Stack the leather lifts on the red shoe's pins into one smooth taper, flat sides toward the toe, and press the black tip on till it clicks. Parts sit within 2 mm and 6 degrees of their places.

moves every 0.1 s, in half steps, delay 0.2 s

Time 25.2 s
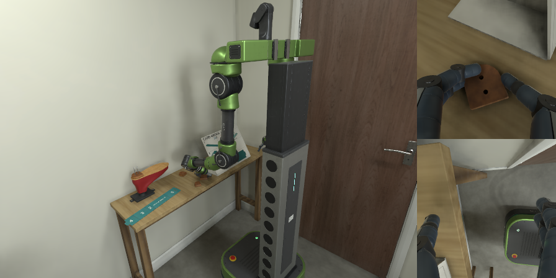C521 R614701678500599516571511431126t500425646i512574647m488574647e602627577 L483702601512575566594513468036t500528644i512484643m488465647e518627515

L466428474501464502500
L452418464499448503500
L441408455499432506500
L431402450499424506500
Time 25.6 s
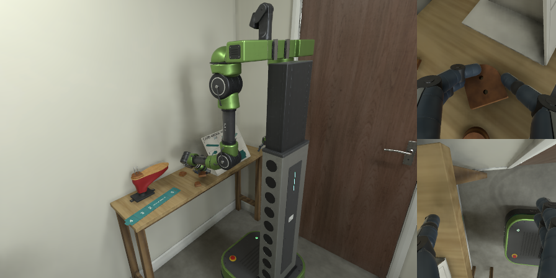C521 R613701678500599516571511431126t500425646i512574647m488574647e602627577 L479693599506575566596513477036t500528644i512484643m488465647e522627511

L425400444499420506500
L419400443499418506500
L416404443499418506500
L412410443501418504500
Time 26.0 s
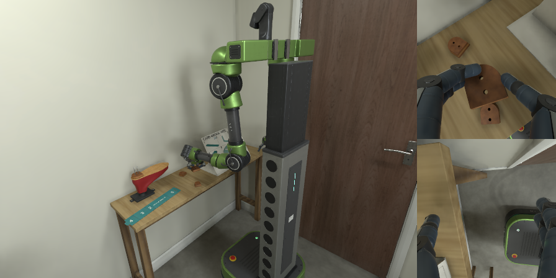C521 R614701678500599516571511431126t500425646i512574647m488574647e602627577 L467677592476575561597516518036t500527644i512485643m488465647e533626504

L406418445502416503500
L400426447502416503500
L391438448504416502500
L383446451503416501500
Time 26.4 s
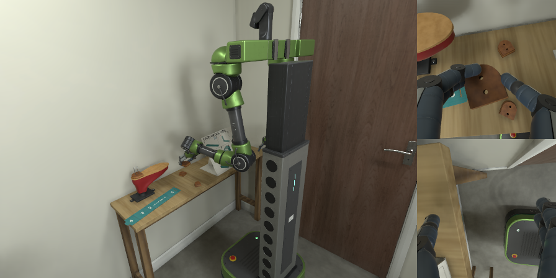C521 R614701678500599516571511431126t500425646i512574647m488574647e602627577 L451662582449575542577518561036t500527644i512485643m488465647e538625502

L374456454503416501500
L367464459503418501500
L362470462504418502500
L363472464504418502500
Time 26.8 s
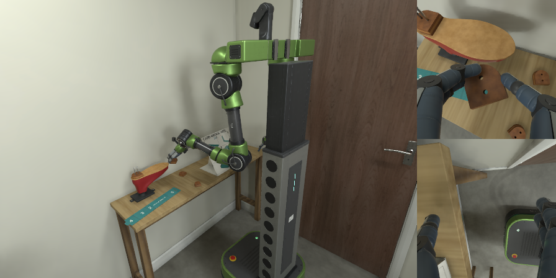C521 R614701678500599516571511431126t500425646i512574647m488574647e602627577 L431652573435575514539517591036t500527644i512485643m488465647e532626506

L372474467504424502500
L386478470505432504500
L411482475504446502500
L435486481502460503500
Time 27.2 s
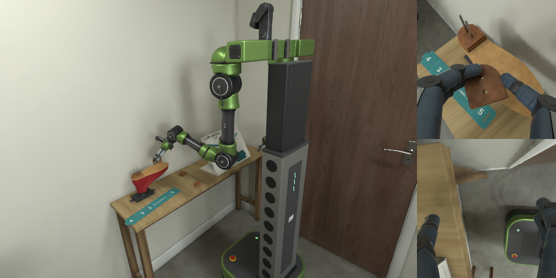C521 R613701678500599516571511431126t500425646i512574647m488574647e602627577 L408647567435575485493514599036t500527644i512485643m488465647e516627515

L463492488501476502500
L484496494
hold
hold
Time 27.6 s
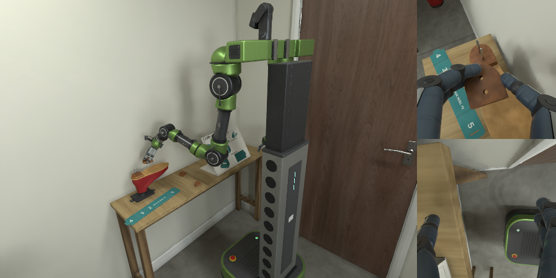C521 R613701678500599516571511431126t500425646i512574647m488574647e602627577 L395645564441574469467512594036t500527644i512485643m488465647e505626522

hold
L482500488
L463502474497498499500
L445502460497496499500
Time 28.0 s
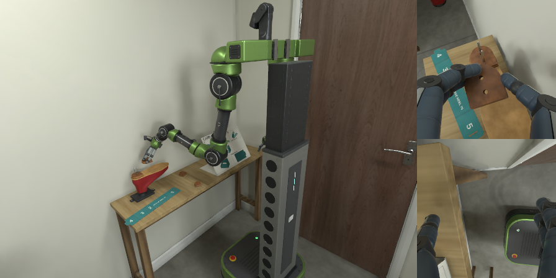C521 R614701678500599516571511431126t500425646i512574647m488574647e602627577 L394645563441574469465512593036t500527644i512485643m488465647e505625522

L437504456499494498500
L440502456499494498500t500487497m500524494
L450504464
L467504476
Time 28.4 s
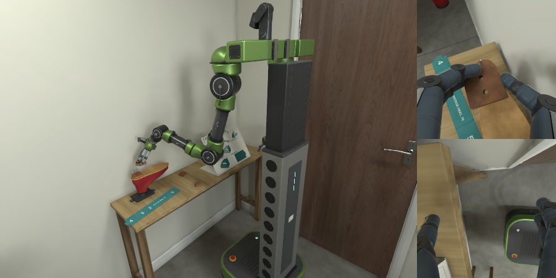C521 R613701678500599516571511431126t500425646i512574647m488574647e602627577 L385646558442574466463513592036t500527644i512485643m488465647e500624523

L483506485t500485497i500502500m500526494
L496512493
L501516497
L502514499t500491498i500497501m500521495
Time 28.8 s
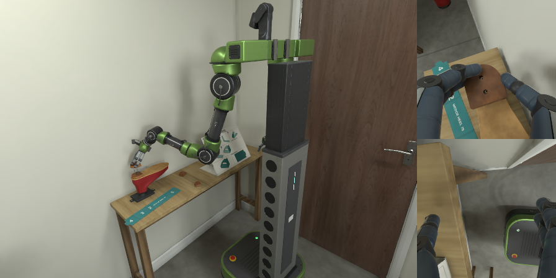C521 R613701678500599516571511431126t500425646i512574647m488574647e602627577 L379647554443575465462514592035t500528645i512485643m488465647e495623524

Lt500496499i500492502m500514497
Lt500496499m500515497
Lm500516497
Lt500493498i500499500m500517496
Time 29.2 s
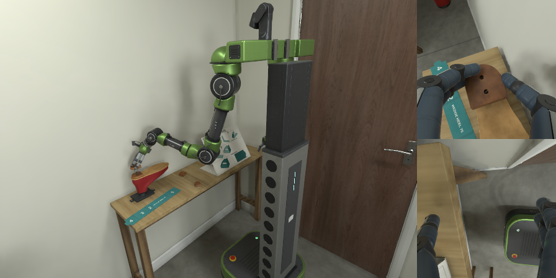C521 R613701678500599516571511431126t500425646i512574647m488574647e602627577 L379649554443574465462514592038t500529645i512482645m488465647e495623524

Lt500491498i500502500m500519496
L500504500t500488497i500504499m500521495
L500512500t500486497i500505499m500522495
L502524499t500484496i500506498m500524494
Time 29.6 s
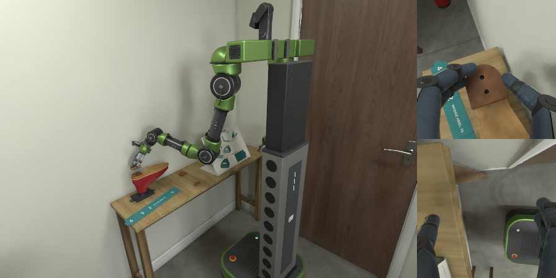C521 R613701678500599516571511431126t500425646i512574647m488574647e602627577 L379649554443574465462514592039t500529645i512480645m488466647e495623524

L502536499
L502544499t500490498i500499500m500521495
L502546499t500495500i500493502m500517497
L502538499t500495499i500494502
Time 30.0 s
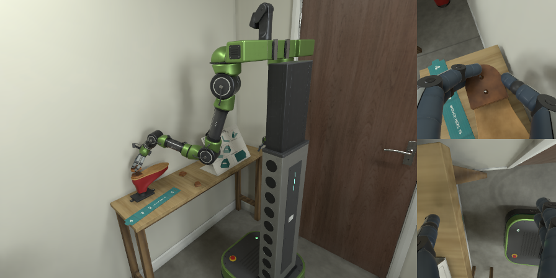C521 R613701678500599516571511431126t500425646i512574647m488574647e602627577 L379654554443574465462514592035t500528645i512486643m488466647e496623523

L502526499
L500516500
Li500499500m500516497
Lt500491498i500501499m500517496
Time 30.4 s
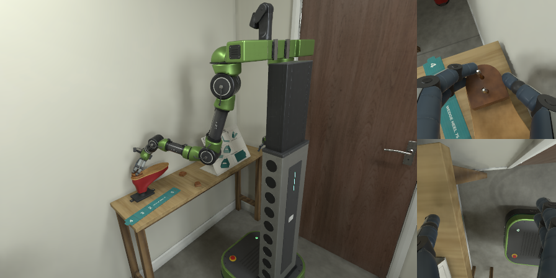C521 R614701678500599516571511431126t500425646i512574647m488574647e602627577 L379660553443574465462514592040t500529646i512480645m488466647e496624523

Lt500490498i500502499m500519496
Lt500488497i500504499m500521495
Lt500486496i500504499m500522494
Lt500489497m500517496
Lt500497499i500499500m500506499
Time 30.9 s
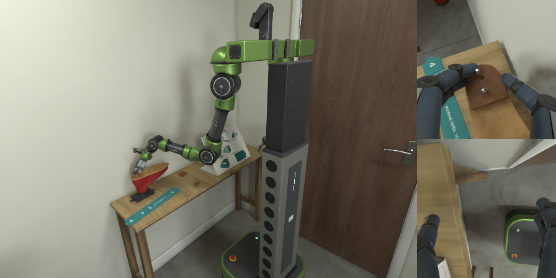C521 R613701678500599516571511431126t500425646i512574647m488574647e602627577 L379660554443574465462514592038t500529645i512482644m488466647e496624523

L502498499t500502500i500496500m500499500
L502496499t500503500i500495501m500499500
L502494499t500504500i500494500m500498500
L506488501t500505500i500494500m500497500
L511482502t500509501i500484502m500491500
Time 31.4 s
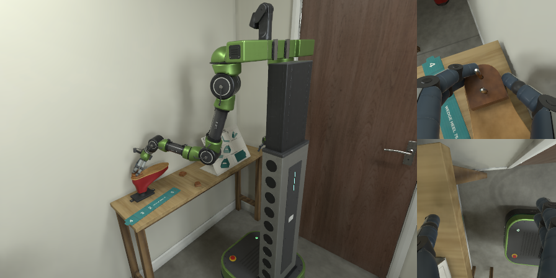C521 R613701678500599516571511431126t500425646i512574647m488574647e602627577 L379660554443574465462514592041t500530645i512481644m488463647e496624523

L520464508i500485502m500493500
L529450514t500506500i500488502m500498500
L550446532498508501500i500494501m500504500
L569452550499520503500
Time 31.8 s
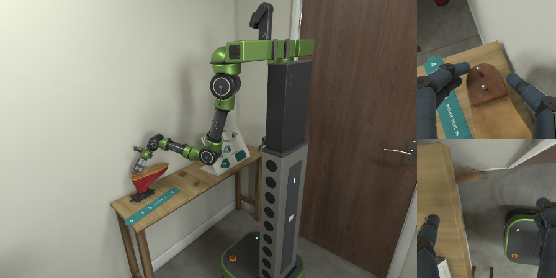C521 R613701678500599516571511431126t500425646i512574647m488574647e602627577 L380658554443574465462514592059t500538646i512467646m488457647e497624523

L590466570499532503500i500498500
L601478587499542503500
L608488597499546503500
L608494601499550503500
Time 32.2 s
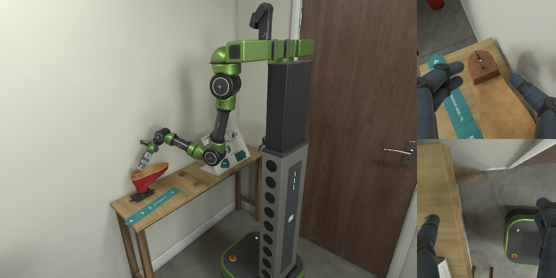C521 R613701678500599516571511431126t500425646i512574647m488574647e602627577 L390650562439574471471514595063t500541645i512462647m488460647e504625522

L608500604499550503500
L606504605501552502500
L606512605501552502500
L605522600501552502500
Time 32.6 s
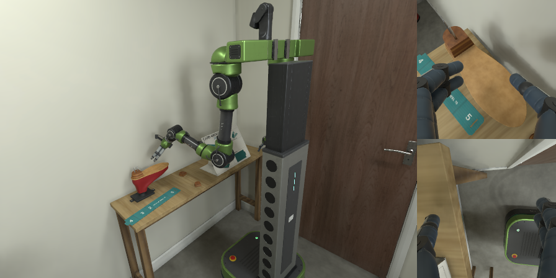C521 R614701678500599516571511431126t500425646i512574647m488574647e602627577 L409648579432572488498514599063t500541645i512461647m488461647e514627518

L606534598498552501500
L601548594498554501500
L594570587498554501500
L583590577500552500500
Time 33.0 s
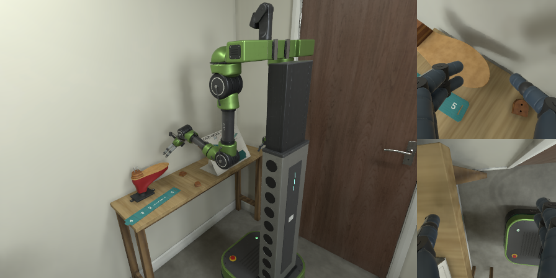C521 R614701678500599516571511431126t500425646i512574647m488574647e602627577 L427651597430571509527515595063t500541645i512461647m488461647e519627514

L567612561502552499500
L550626543502550499500
L530628521504544499500
L513618506504536499500
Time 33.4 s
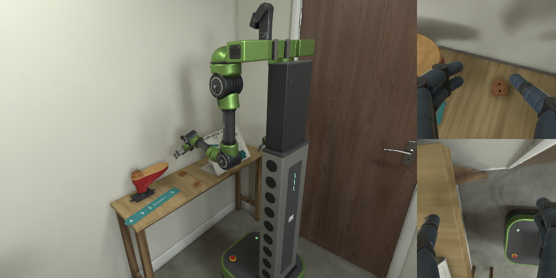C521 R614701678500599516571511431126t500425646i512574647m488574647e602627577 L442665611436571529555516582063t500541645i512461647m488461647e521627512

L499594496503524498500
L494568494502516499500
L494538494
L498518497
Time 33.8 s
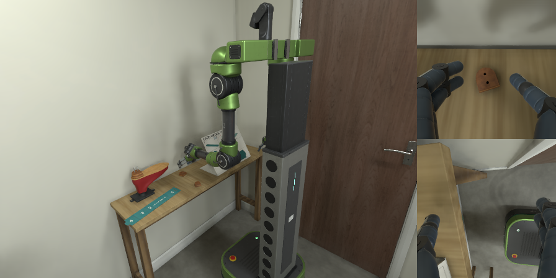C521 R614701678500599516571511431126t500425646i512574647m488574647e602627577 L446685614444571543572515568063t500541645i512461647m488461647e520627513

hold
hold
hold
L488520508502504499500
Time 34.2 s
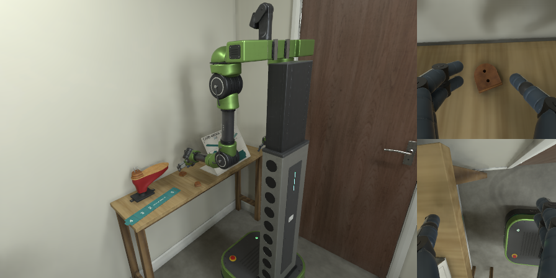C521 R614701678500599516571511431126t500425646i512574647m488574647e602627577 L445690613446571546574515565063t500541645i512461647m488461647e519627514

L479540516
L476552518
L481550515500502500500
L488540508
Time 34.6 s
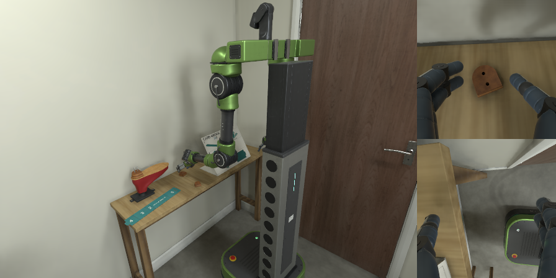C521 R614701678500599516571511431126t500425646i512574647m488574647e602627577 L443694615447571547575514564063t500541645i512461647m488461647e517627517

L493528504
hold
hold
L501502497
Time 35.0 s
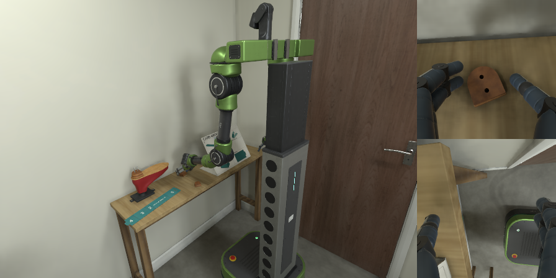C521 R613701678500599516571511431126t500425646i512574647m488574647e602627577 L441701617447571547576514564063t500541645i512461647m488461647e512626521

hold
hold
Lt500492500i500508500m500509499
Lt500488500i500512500m500512499
Lt500488500i500512500m500512500
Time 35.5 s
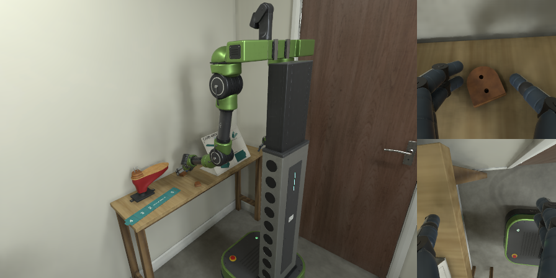C521 R614701678500599516571511431126t500425646i512574647m488574647e602627577 L441701617447571547576514564063t500540645i512461647m488461647e512626522

Lt500488500i500511500m500511500
Lt500497499i500502499m500503499
Lt500491497i500505498m500508497
Lt500485495i500509497m500514496
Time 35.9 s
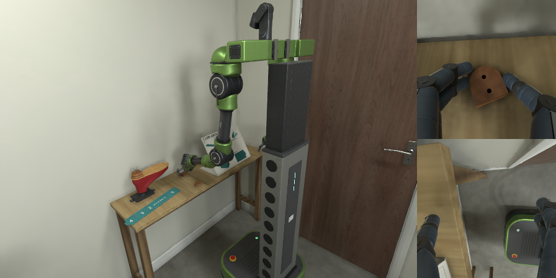C521 R614701678500599516571511431126t500425646i512574647m488574647e602627577 L441702617447571547576514564040t500530646i512474647m488471647e512626522

Lt500486496i500508498
Lt500486496i500507498m500516496
Lt500488497i500503499m500517496
Lt500491498i500501500
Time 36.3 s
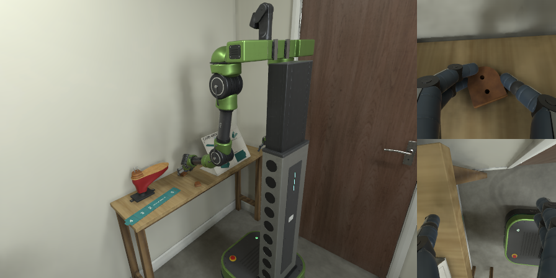C521 R614701678500599516571511431126t500425646i512574647m488574647e602627577 L441702617447571547576514564034t500527644i512482644m488469647e512626522

Lt500496500i500496502m500513498
hold
hold
L500490500t500493499m500512498
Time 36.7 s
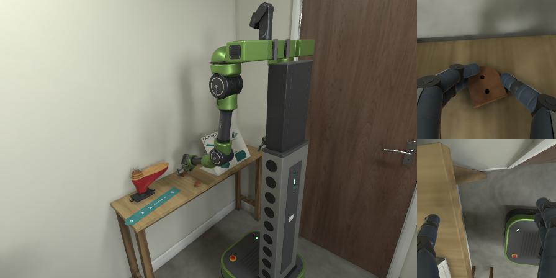C521 R614701678500599516571511431126t500425646i512574647m488574647e602627577 L441702617447571547576514564035t500528645i512482645m488470647e512626522

L502476499
L504456502500498500500
L505438504500494500500
L507414507497486499500
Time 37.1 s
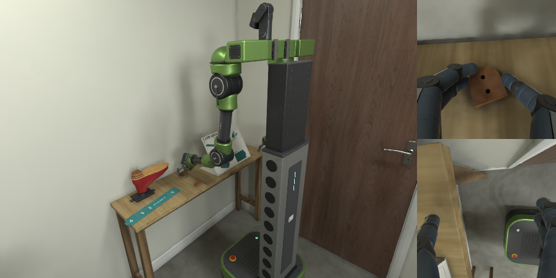C521 R613701678500599516571511431126t500425646i512574647m488574647e602627577 L441700617447571547576514564036t500528645i512480645m488470647e512626521

L509396506496478501500
L503374501497470502500
L492364488499462503500
L473362470499456503500i500501500m500512497
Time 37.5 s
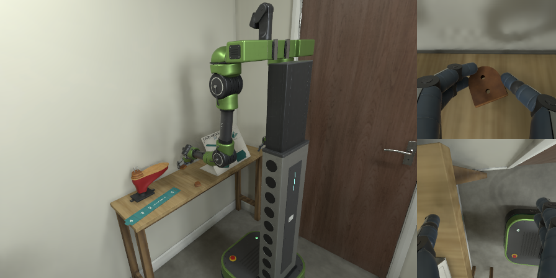C521 R614701678500599516571511431126t500425646i512574647m488574647e602627577 L442685618443572541570515570036t500528645i512480645m488470647e515627518

L457370449501452502500t500491497i500502499m500514496
L441388429500448500500t500489497i500503499m500515496
L425408413500444500500t500487497i500504499m500517496
L415432401500442500500t500486496i500505498m500519495
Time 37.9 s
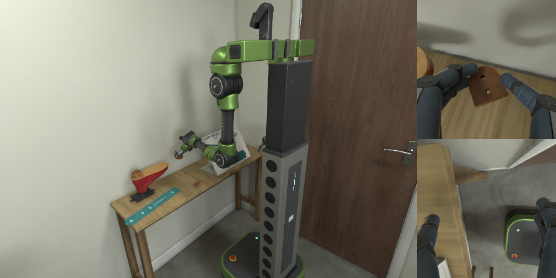C521 R614701678500599516571511431126t500425646i512574647m488574647e602627577 L437662613434571525550516585035t500528645i512481645m488470647e518627516

L409450392501442502500t500484495i500505498m500520494
L407464389501442502500t500485496m500521494
L405474386501442502500t500484496i500503500m500522494
L402478385501444502500t500485496i500502500m500523494
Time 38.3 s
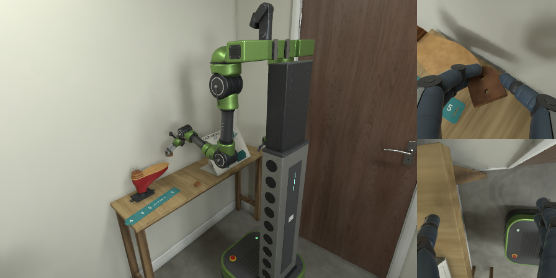C521 R614701678500599516571511431126t500425646i512574647m488574647e602627577 L422651596430571503519515597031t500526644i512486643m488469647e517627517

L405482386501446502500
L412482393501450502500
L421484403500456500500
L437486424498464501500
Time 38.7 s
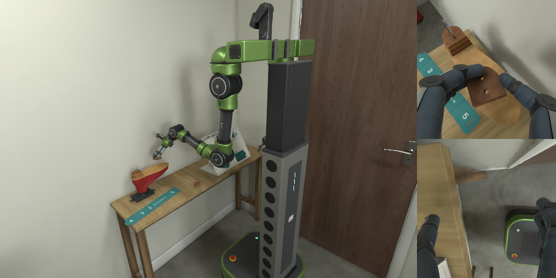C521 R614701678500599516571511431126t500425646i512574647m488574647e602627577 L405647577432571481487514598030t500525645i512488643m488469647e513627519

L452490443498474501500
L473494467499484503500
Lt500489497i500498501m500522494
L498498494t500495499i500494502m500518496
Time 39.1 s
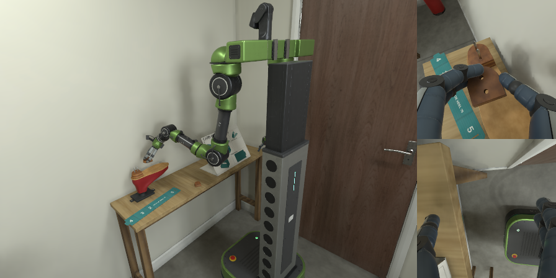C521 R613701678500599516571511431126t500425646i512574647m488574647e602627577 L395645565437571468468514594030t500525645i512488643m488469647e506626522

Lt500497500i500493502m500516496
Lt500496499
Lt500494499m500514497
L492500491t500492498m500513497
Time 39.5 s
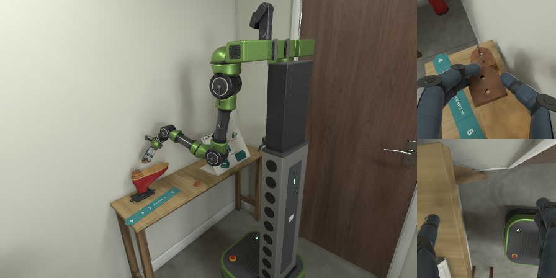C521 R614701678500599516571511431126t500425646i512574647m488574647e602627577 L394645563437570466466514593034t500528645i512483645m488470647e506626522

L475502481499500498500
L456504467499498498500
L442504457
L440506453499498498500
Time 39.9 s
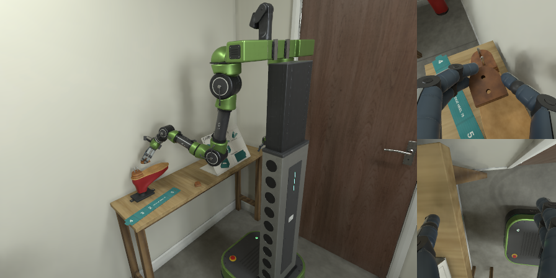C521 R614701678500599516571511431126t500425646i512574647m488574647e602627577 L391645562438570466466514593035t500528645i512481645m488471647e505625522

L446502459499498498500
L462504468
L477506479
L491510489
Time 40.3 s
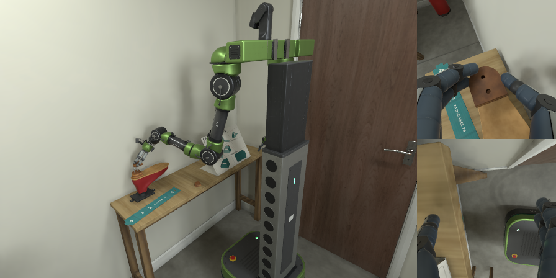C521 R613701678500599516571511431126t500425646i512574647m488574647e602627577 L381646555439571465465516592035t500528645i512481645m488471647e499624523

L497514495
L501514497
hold
L502506499
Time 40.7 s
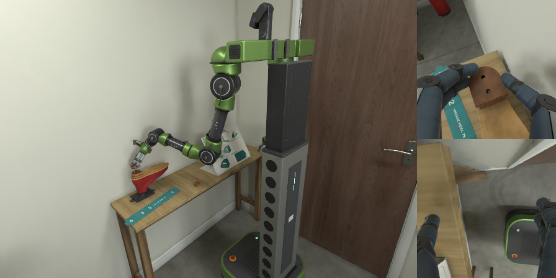C521 R613701678500599516571511431126t500425646i512574647m488574647e602627577 L379648553439571465465516592035t500528645i512481645m488471647e497624523

hold
hold
hold
L502508499
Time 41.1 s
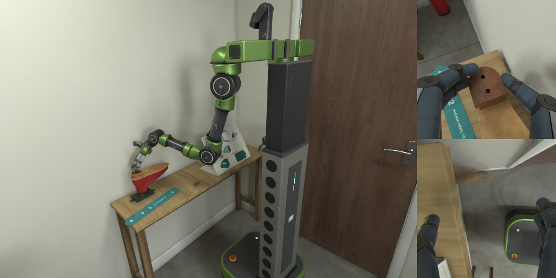C521 R613701678500599516571511431126t500425646i512574647m488574647e602627577 L379649553439571465465516592035t500528645i512481645m488470647e497624523

L502518499
L502532499
L502538499
L502534499
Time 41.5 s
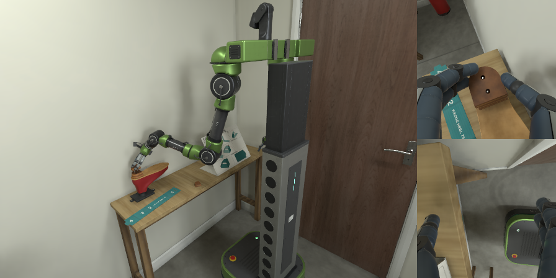C521 R613701678500599516571511431126t500425646i512574647m488574647e602627577 L379651553439571465465516592035t500528645i512481645m488470647e497624523

L502522499
L500510500
hold
hold
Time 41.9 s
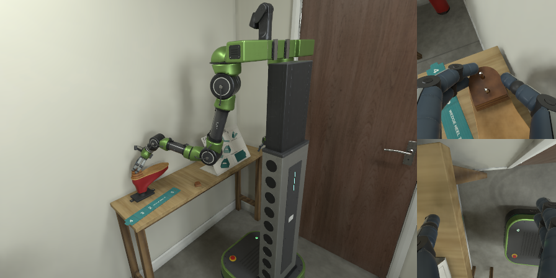C521 R613701678500599516571511431126t500425646i512574647m488574647e602627577 L379657553439571465465516592035t500528645i512481645m488470647e498624523

Lt500491498i500501500m500515496
Lt500489498i500503500m500517496
L502500499t500488497i500504499m500518495
Lt500494498i500501499m500509498
Lt500501500i500498500m500501500
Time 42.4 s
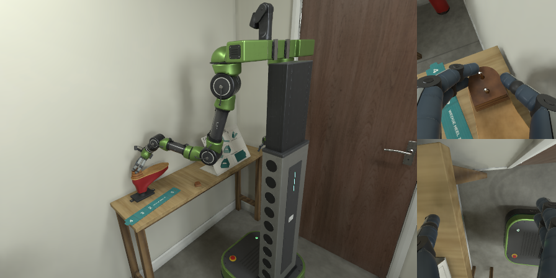C521 R613701678500599516571511431126t500425646i512574647m488574647e602627577 L379657553439571465465516592034t500527645i512483645m488470647e498624523

L501498497t500502500i500495501m500499500
L501496497t500503500i500495501m500498500
L504492499t500504500i500494501m500497500
L508486502t500509500i500487501m500493500
L516474506t500507500i500486501
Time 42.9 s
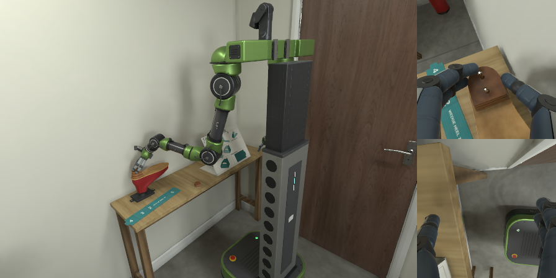C521 R613701678500599516571511431126t500425646i512574647m488574647e602627577 L379657553439571465465516592038t500529645i512480645m488468647e498624523

L524456511m500498500
L542446516500508500500i500493500
L565450522499526498500i500497500
L590470519498546497500
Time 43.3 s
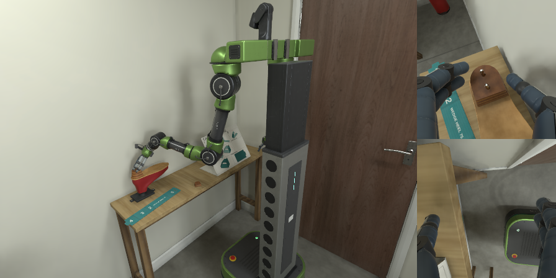C521 R613701678500599516571511431126t500425646i512574647m488574647e602627577 L381653554439571465465516592055t500537645i512467646m488462647e499624523

L609490519495564496500
L619508517495574496500
L624520516495580496500
L624532516497582495500
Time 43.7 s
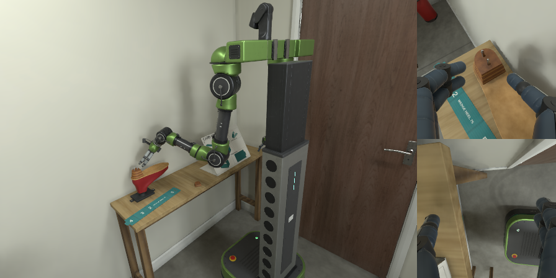C521 R613701678500599516571511431126t500425646i512574647m488574647e602627577 L394647558434571478486517597056t500537645i512465646m488463647e510626518

L625542518499584496500
L621552520499584496500
L620558521501584497500
L615564522501582497500
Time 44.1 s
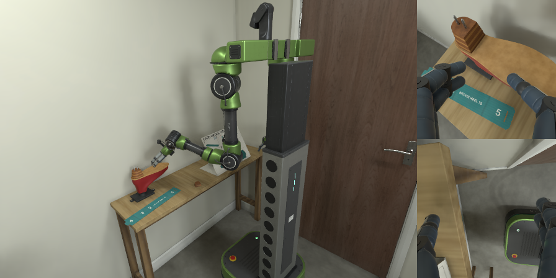C521 R614701678500599516571511431126t500425646i512574647m488574647e602627577 L415652561432573508532520593056t500537645i512464646m488463647e526627511

L614570523501582497500
L612576524499582496500
L611582522499582496500
L609584523501582494500
